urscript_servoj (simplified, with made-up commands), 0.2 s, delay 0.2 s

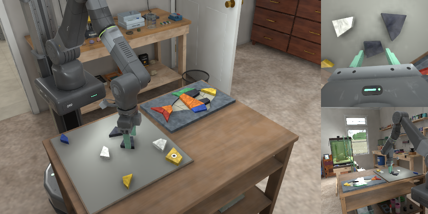R joints -5 50 81 0 48 -35, 599 -16 34, 0 0 -100, -65 76 0, 65. Torso joints 483. Base. Camera 1300 -426 719, -65 52 -56, 64 77 -3
servoj([-0.0922, 0.8811, 1.4211, -0.0004, 0.8422, -0.6116])
rq_move(105)
set_torso([0.483])
set_base([0.000, 0.000, 0.0000])

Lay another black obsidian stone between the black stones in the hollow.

servoj([-0.0931, 0.8833, 1.4221, -0.0004, 0.8395, -0.6021])
rq_move(197)
